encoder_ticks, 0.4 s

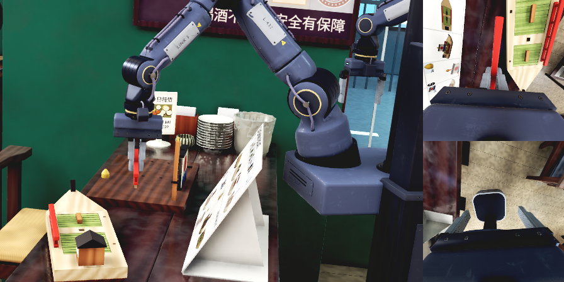R joints -26 21 2 113 -22 59 41, 367 -84 1059, 0 0 -100, 0 -100 0, 110. L joints 51 28 -54 96 33 50 56, 56 634 945, 0 -1 -100, 14 99 -1, 11. Torso joints 579. Base. Camera -1474 885 1433, 93 -26 -26, -25 -97 8
1750,2281,2069,3329,1803,2714,2516,110,2628,2363,1433,3143,2420,2618,2690,11,579,0,0,2048

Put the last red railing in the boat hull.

1751,2281,2069,3329,1803,2714,2515,110,2810,2523,1499,2976,2539,2653,2697,0,579,0,0,2048
